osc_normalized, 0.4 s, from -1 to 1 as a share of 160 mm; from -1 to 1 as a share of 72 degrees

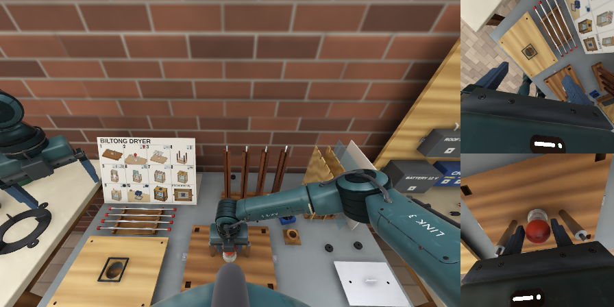R 378 3 80, 0 -1 -100, 0 -100 1, 53. L 390 389 372, 0 0 -100, 63 -77 0, 110. Base. Head 0 40. Camera 114 0 713, 77 0 -64, 0 -100 0

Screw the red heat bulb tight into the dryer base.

[0.006, -0.002, -0.002, 0.001, 0.003, 0.383, 0.28, 0.000, 0.000, 0.000, 0.000, 0.000, 0.000, -1.00, 0.000, 0.000, 0.000, 0.000, 0.000]
